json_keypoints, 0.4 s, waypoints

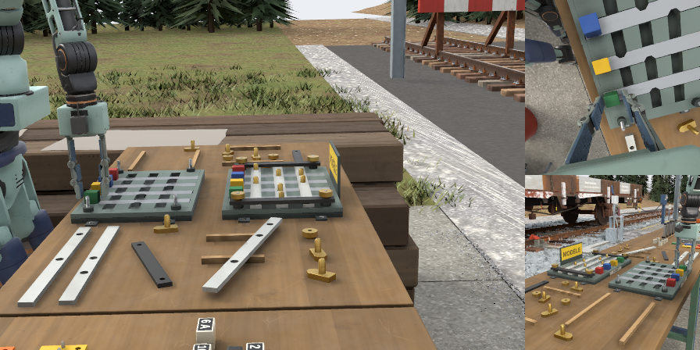R 314 -323 56, 3 0 -100, 100 -1 3, 42. Base. Camera 675 -1828 439, 1 97 -24, 100 -1 -2
{"arm": {"points": [310.5, -323.0, 175.7, 283.5, -322.5, 54.8, 345.1, -322.9, 56.7]}, "base": [0.0, 0.0, 0.000]}

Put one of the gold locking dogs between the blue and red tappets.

{"arm": {"points": [351.4, -355.4, 211.0, 328.9, -350.1, 90.4, 380.0, -363.2, 91.8]}, "base": [-0.2, 0.1, 0.000]}
